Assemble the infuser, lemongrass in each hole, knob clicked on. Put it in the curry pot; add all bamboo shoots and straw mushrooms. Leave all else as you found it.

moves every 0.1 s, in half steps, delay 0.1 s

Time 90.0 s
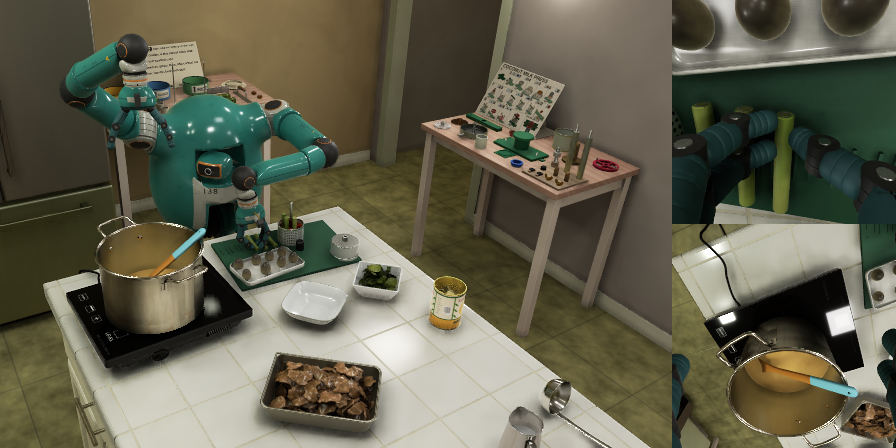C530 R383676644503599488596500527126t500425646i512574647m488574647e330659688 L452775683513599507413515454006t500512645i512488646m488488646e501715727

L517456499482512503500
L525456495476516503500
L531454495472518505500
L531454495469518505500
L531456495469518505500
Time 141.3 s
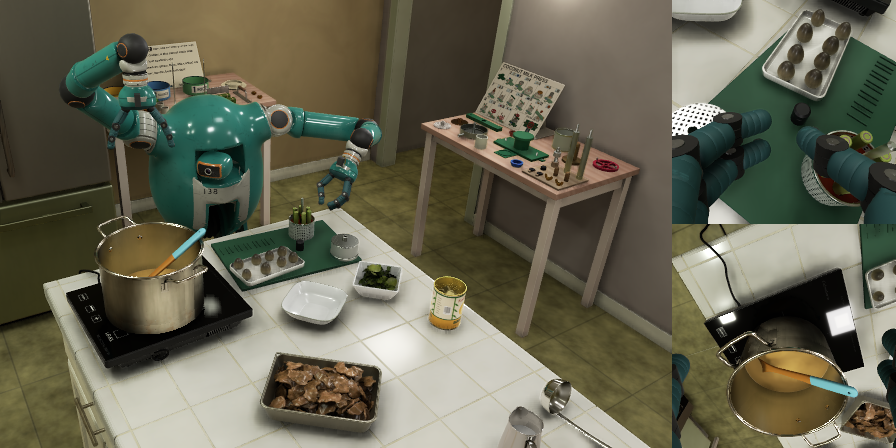C530 R382676645503599488596500527126t500425646i512574647m488574647e331659688 L506745700458569440413489549017t500517645i512483646m488483647e540727807

L521512473531490482500
L521512473531492482500
L519510472533492483500
L519510472531490482500
L520512470531490482500
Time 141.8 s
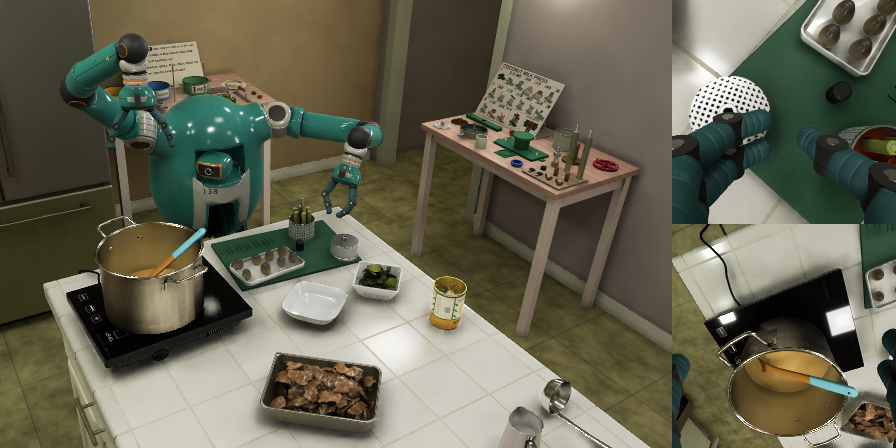C530 R383676645503599488596500527126t500425646i512574647m488574647e331659688 L512749693475589462408491538017t500517645i512483646m488483647e540722787

L520514470531490482500
L519512472531490482500
L519512472530492483500
L519514472530492483500
L517512477523492485500e471476441
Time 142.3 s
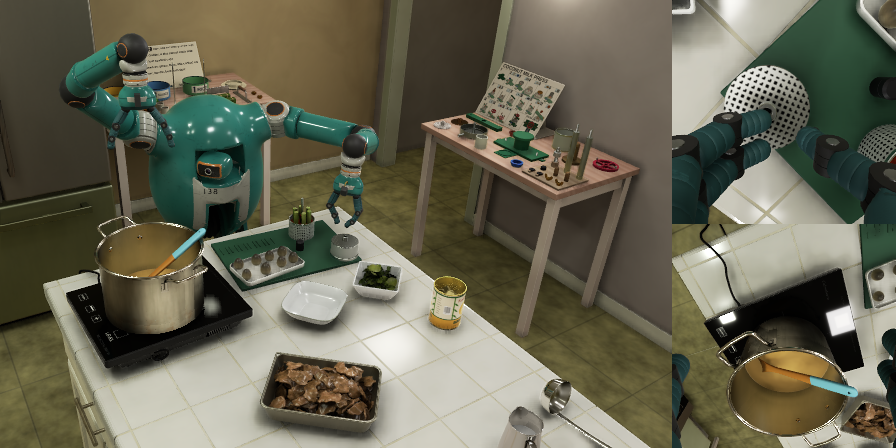C530 R382676644503599488596500527126t500425646i512574647m488574647e330659688 L519753685493599489404496527017t500517645i512483646m488483647e534717765

L510506485516496490500e479476463
L506502492508498494500e487484478
L503504497503498497500
hold
L500500500
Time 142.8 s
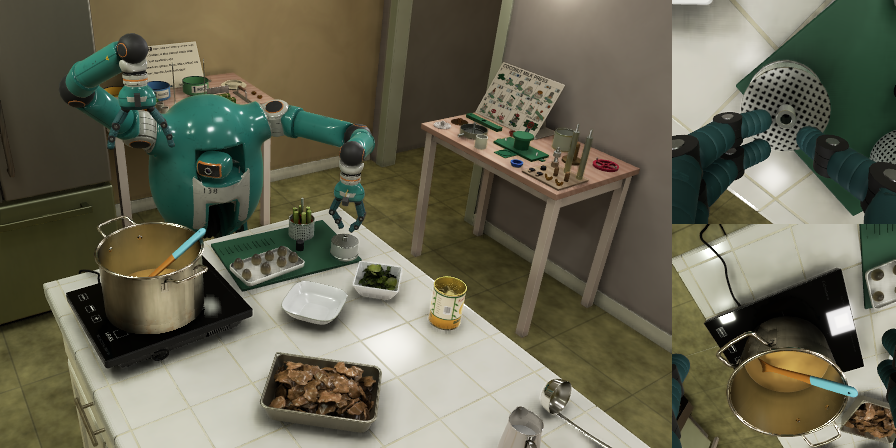C530 R382676645503599488596500527126t500425646i512574647m488574647e330659688 L521754683500600500403500524017t500517645i512483646m488483647e529713755

hold
L499504502t500505500i500496500m500496500
L497512500503500500500
L497522500m500496500
L496530502503500500500
L496532502503500500500
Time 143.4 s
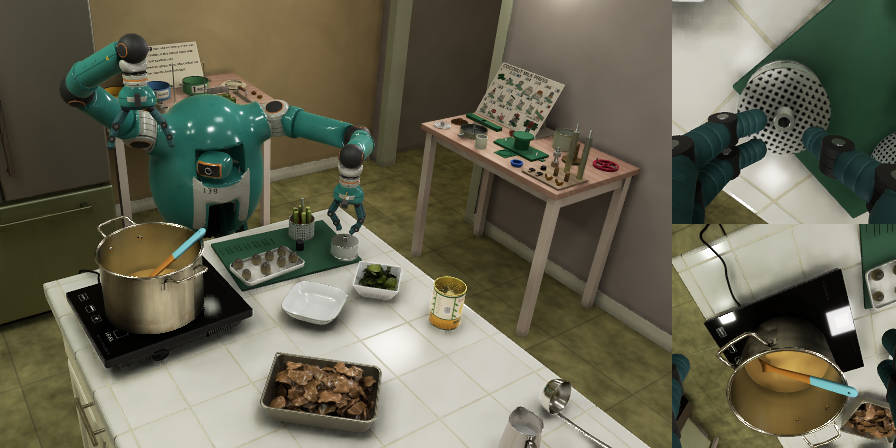C530 R382676645503599488596500527126t500425646i512574647m488574647e330659688 L521756683500600501403500523024t500521645i512480646m488481647e529714755

L499526502
L500518500
L500514500
L500510500
hold
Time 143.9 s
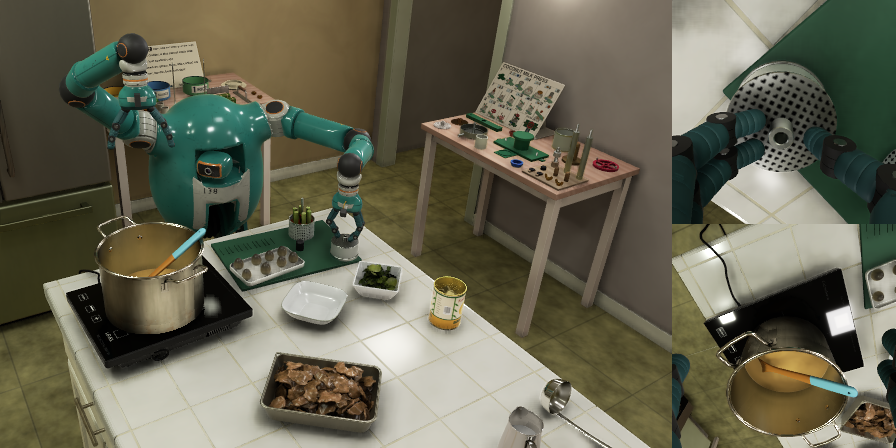C530 R382676645503599488596500527126t500425646i512574647m488574647e330659688 L520763683501600502403500523026t500522645i512480646m488479647e529717755

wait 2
Lt500495500i500504500m500506500
hold
Li500504500
Lt500495500i500504500m500506500
Lt500495500i500504500m500506500
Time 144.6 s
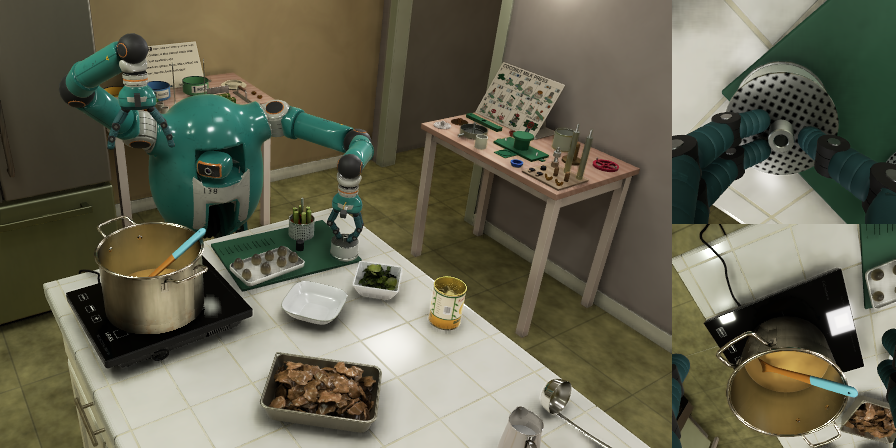C530 R382676644503599488596500527126t500425646i512574647m488574647e330659688 L520764683501600502403500524017t500518645i512483646m488484647e529717755

Li500504500m500506500
Lt500495500i500504500m500506499
Lt500501500i500504500m500501499
Lt500501500i500505500
Lt500495498i500502499m500505498
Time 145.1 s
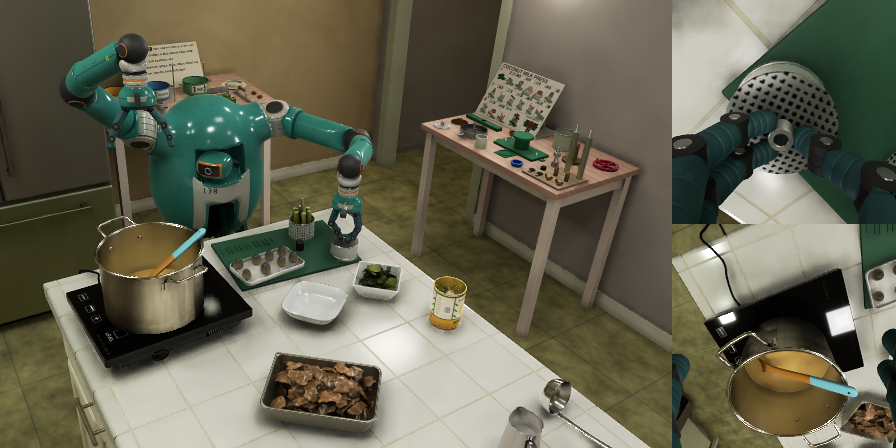C530 R382676645503599488596500527126t500425646i512574647m488574647e330659688 L520764683501600502403500524008t500514646i512488647m488489647e529717755

Lt500488495i500505497m500509497
Lt500486494i500506497m500510497
L499494502
L499486502t500489495i500507497
L495466506t500489496
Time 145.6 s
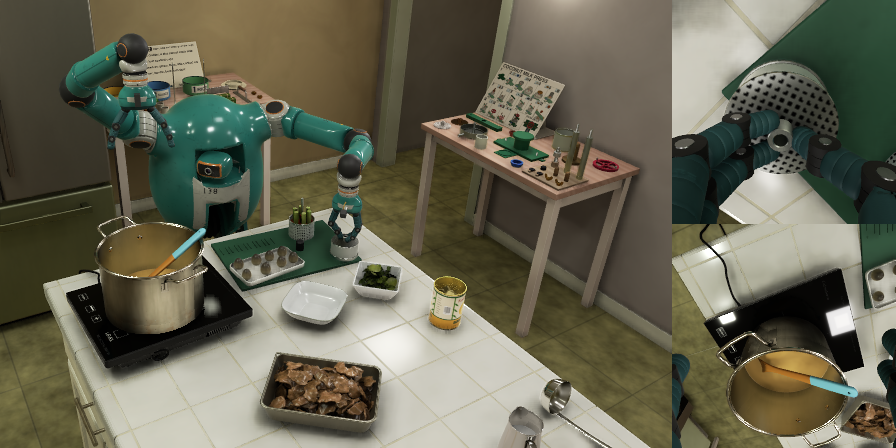C530 R383676644503599488596500527126t500425646i512574647m488574647e330659688 L520763683501600502403500524006t500512645i512489646m488490647e529717755

L488442514502500501500m500510496e505460507
L483420523e507432514
L480406530t500488495i500508497m500511496e503418521
L476400535t500486494i500510496m500512495e499410526
L473402535t500485493i500511496m500513494e495416525
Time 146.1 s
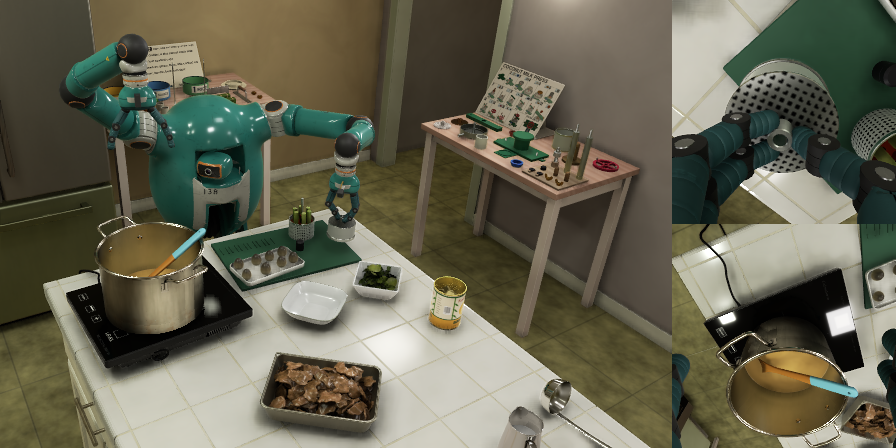C530 R382676644503599488596500527126t500425646i512574647m488574647e330659688 L517746688500600503403500523006t500512645i512489646m488490647e530704758

L472420539e495434527
L468438544e500450534
L462464554i500511495
L458494562
L462502554
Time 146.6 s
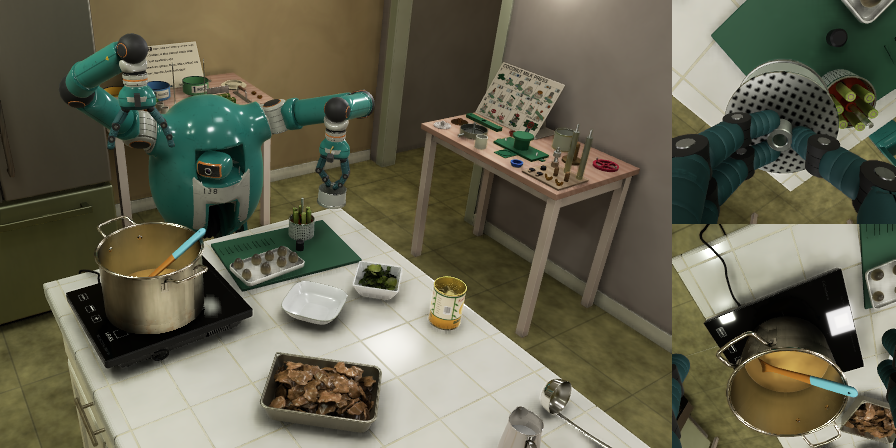C530 R382676644503599488596500527126t500425646i512574647m488574647e331660688 L508727700500600503403499523005t500512645i512489646m488490647e530687767

L472504539
L485502521
Lt500487494i500508496m500511495
Lt500490495i500507497m500509496
L500500500
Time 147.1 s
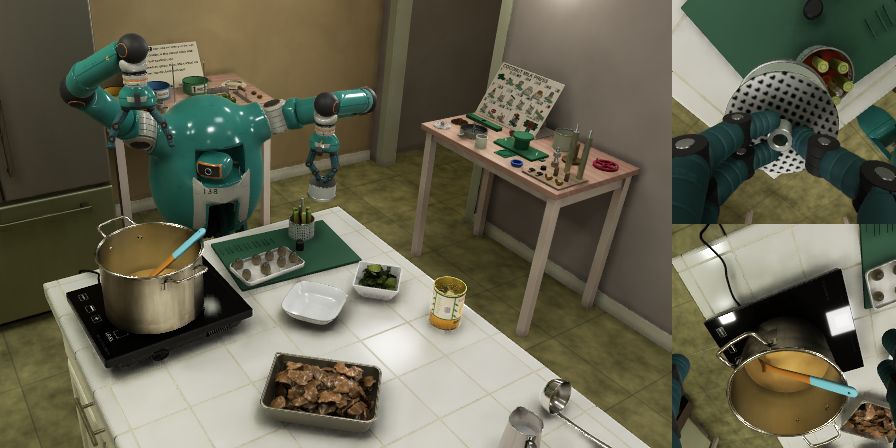C530 R382676645503599488596500527126t500425646i512574647m488574647e330659688 L501727709500600503403499523005t500512645i512489646m488490647e532687773

hold
L494500500
L484500500501500498500
L467500501501500496500
L451500503t500489495m500510496
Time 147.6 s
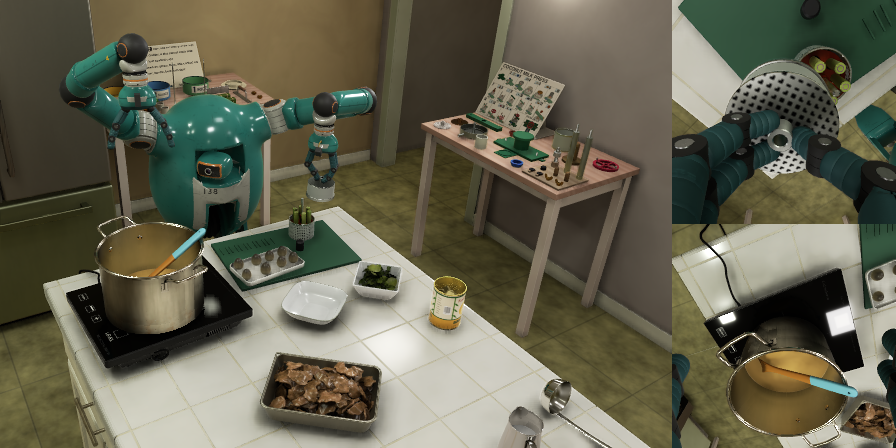C530 R383676645503599488596500527126t500425646i512574647m488574647e330659688 L500727709500600503403499523006t500512645i512489646m488490647e532687772

L445502503500502497500t500487494i500509496m500511495
L448508503500500497500t500486494i500510496m500513495
L461520503501500498500t500485493m500513494
L480534502501500498500
L494542500e503510497
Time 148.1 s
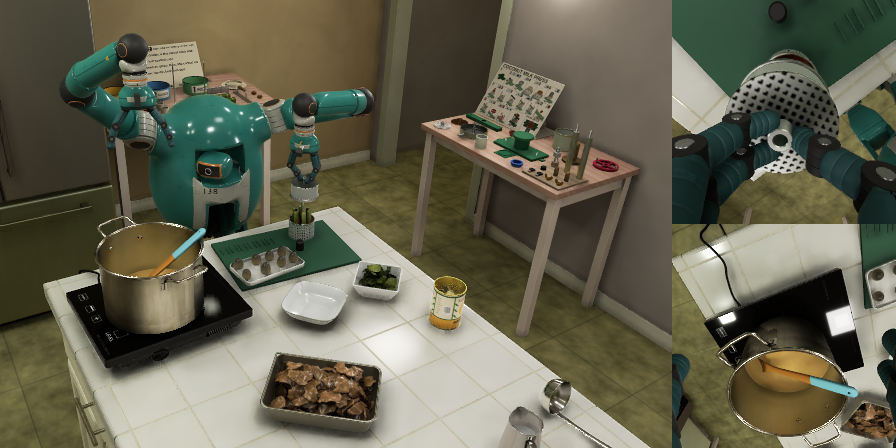C530 R382676645503599488596500527126t500425646i512574647m488574647e330659688 L487730710503600503403503524005t500512645i512489646m488491647e529686766

L498544499e504512501
L500538500
L500528500t500490496i500507497m500509496
L500522500
L500516500
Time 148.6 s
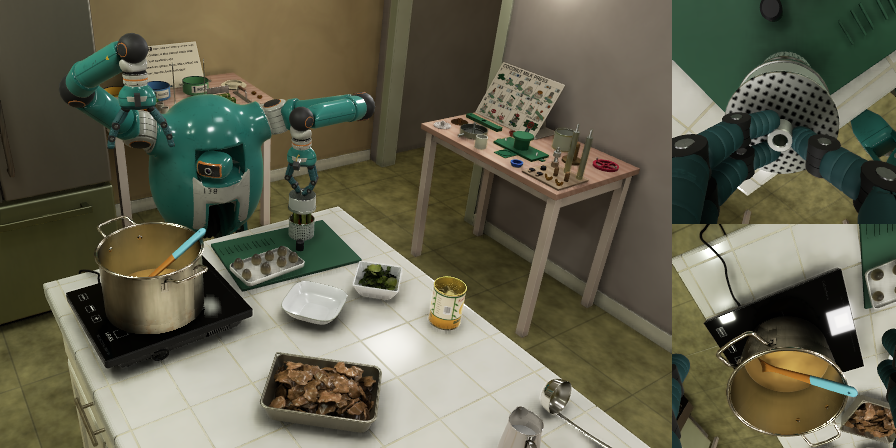C530 R382676645503599488596500527126t500425646i512574647m488574647e330659688 L486740710504600503403503524005t500512645i512489646m488491647e530690766

L500512500
L500508500
L500504500
Lt500488495i500508497m500511496
Lt500486494i500509496m500512495
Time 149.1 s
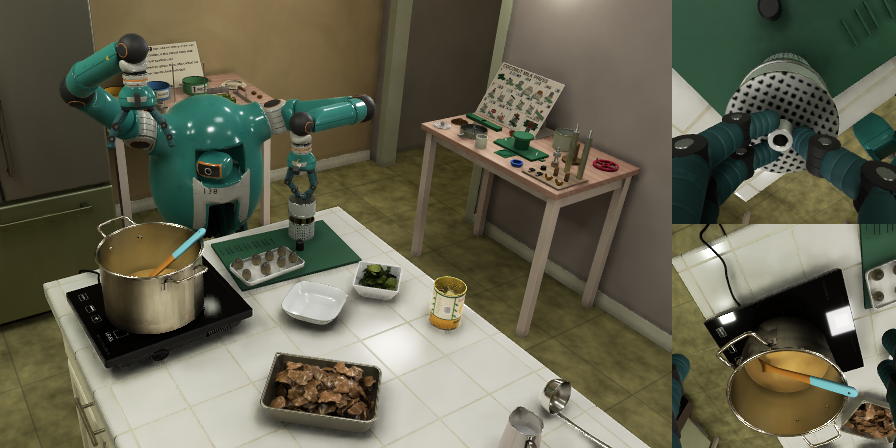C530 R382676645503599488596500527126t500425646i512574647m488574647e330659688 L486743710504600503403503524006t500512645i512489646m488490647e531691765

Lt500485493i500511496m500513495
Lm500513494
L500502500
L500506500
L500510500
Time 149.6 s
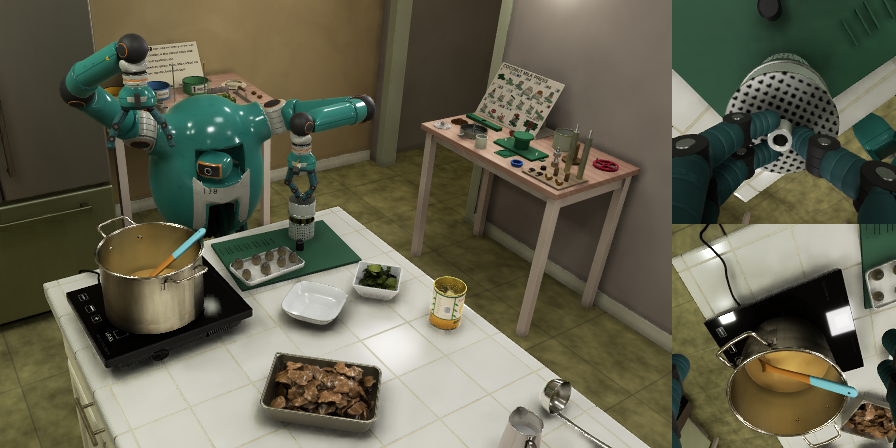C530 R382676645503599488596500527126t500425646i512574647m488574647e330659688 L486744710504600503403503524005t500512645i512489646m488491647e531691765

L500510500
L500510500
L500510500
L500510500
L500508500
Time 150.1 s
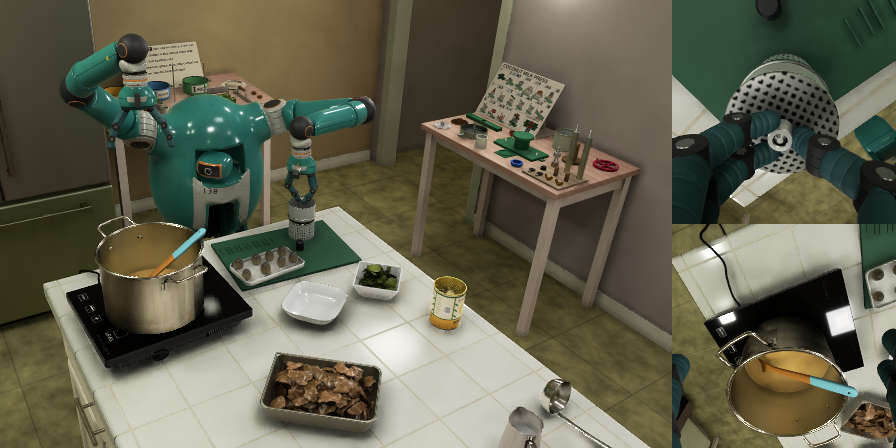C530 R382676644503599488596500527126t500425646i512574647m488574647e330659688 L486747710504600504403503524005t500512645i512489646m488491647e531692765

L500510500
L500510500
L500510500
L500510500
L500510500
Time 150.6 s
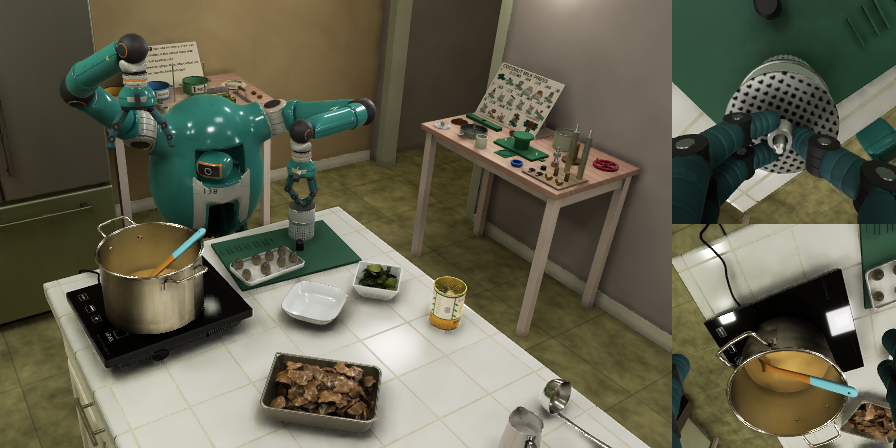C530 R382676644503599488596500527126t500425646i512574647m488574647e330659688 L486749710504600504403503524005t500512645i512489646m488491647e531694765

L500510500
hold
L500500500
hold
L500500500
hold
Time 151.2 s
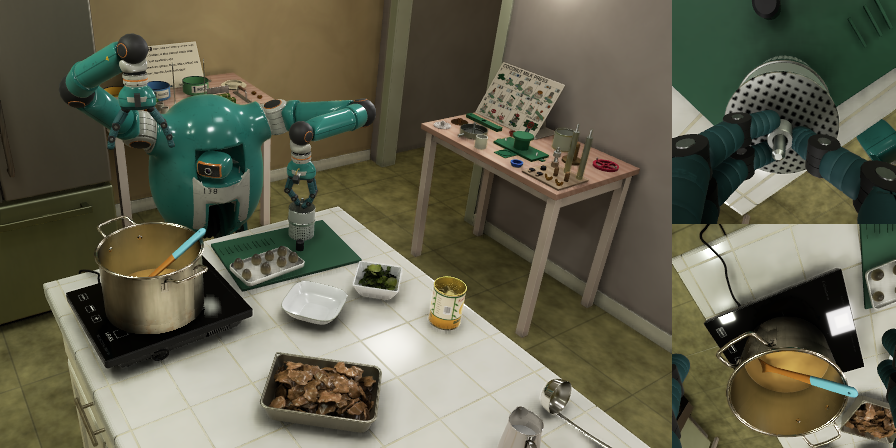C530 R382676644503599488596500527126t500425646i512574647m488574647e330659688 L486751710504600503403503524005t500512645i512489646m488491647e532695765

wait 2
Rt500505500i500495500m500495500 Lt500490496i500508497m500509497
Rt500512500i500488500m500488500 Lt500497499i500502499m500503499
Lt500501500i500499500m500499500
Rt500510499i500489499m500489499 Lt500502500i500498500m500498500
Rt500507500i500489500m500489500 Lt500503500i500497500m500497500
Rt500506500i500489500m500489500 Lt500504500i500496500m500495500
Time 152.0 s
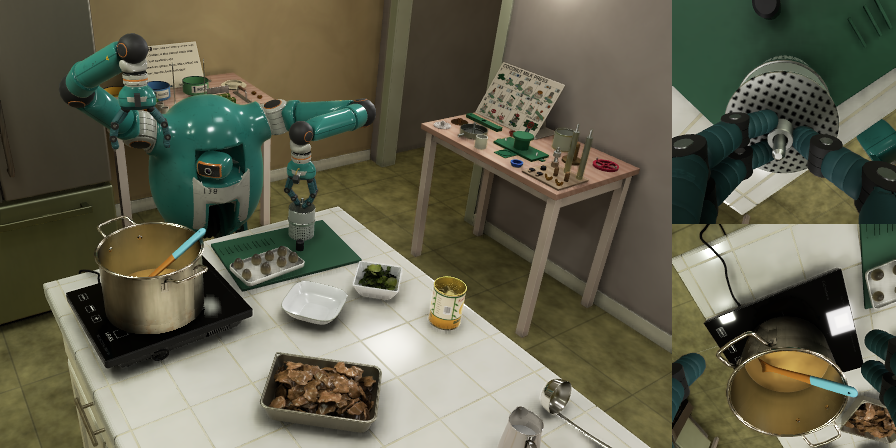C530 R382676645503599488596500527109t500436646i512562647m488562647e330659688 L486751710504600503403503524008t500513645i512488646m488489647e532694765

Rt500506500i500488500m500488500 Lt500509500i500491500m500489499
Rt500506500i500489500m500489500 Lt500510500i500493500m500491499
Rt500507500i500488500m500488500 Lt500510500m500494500
Rt500508500i500488500m500488500 Lt500507500m500498500
Rt500509500i500488500m500488500
